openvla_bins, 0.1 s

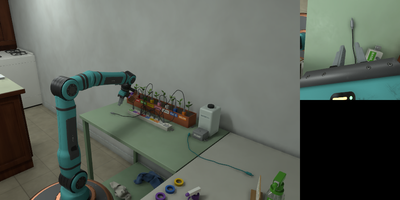R -230 25 1824, -33 84 43, 29 -35 89, 27. Base. Camera 816, 1 -93 -37

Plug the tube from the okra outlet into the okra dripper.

119 126 135 130 133 138 63 128 128 128
